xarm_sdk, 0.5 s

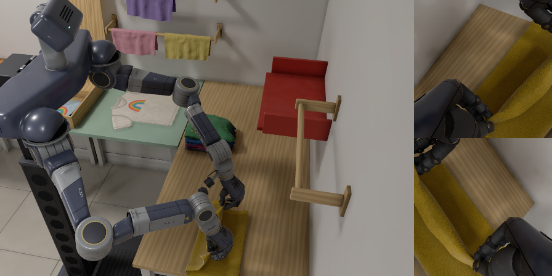R 552 -219 890, -33 -8 -94, 91 25 -34, 0, tips 15 37 125, 20 50 125, 5 50 125, -13 47 122, -27 49 109. L 567 -27 890, -33 10 -94, -90 28 34, 0, tips 17 -38 125, 23 -53 126, 5 -52 125, -13 -47 122, -27 -48 109. Base. Camera 661 -944 1982, -13 75 -64, 99 17 0
right.set_servo_cartesian([552.4, -219.4, 889.7, -160.2, -0.3, 105.1])
right.set_gripper_position(0)
right.move_thumb(15.1, 37.5, 124.9)
right.move_index(20.4, 49.6, 125.4)
right.move_middle(4.8, 50.3, 125.2)
right.move_ring(-12.9, 47.0, 121.8)
right.move_little(-27.5, 49.2, 109.3)
left.set_servo_cartesian([566.9, -26.8, 890.2, 160.0, 0.1, -107.1])
left.set_gripper_position(0)
left.move_thumb(17.0, -37.7, 125.3)
left.move_index(22.5, -52.9, 126.2)
left.move_middle(4.6, -51.8, 125.5)
left.move_ring(-12.6, -47.0, 121.9)
left.move_little(-27.1, -48.4, 109.3)
base.move(0.0, 0.0, 0.0)

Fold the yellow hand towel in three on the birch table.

right.set_servo_cartesian([572.9, -220.5, 858.9, -157.5, -0.1, 105.2])
right.move_thumb(19.9, 73.5, 106.5)
right.move_index(19.2, 30.2, 116.3)
right.move_middle(5.0, 41.0, 120.3)
right.move_little(-27.4, 49.5, 109.3)
left.set_servo_cartesian([587.3, -27.8, 859.0, 156.9, 0.0, -106.6])
left.move_thumb(19.6, -75.1, 106.3)
left.move_index(18.8, -32.5, 116.4)
left.move_middle(5.0, -41.4, 120.1)
left.move_ring(-12.6, -47.6, 121.8)
left.move_little(-27.5, -49.2, 109.3)
base.move(0.1, -0.1, 0.0)
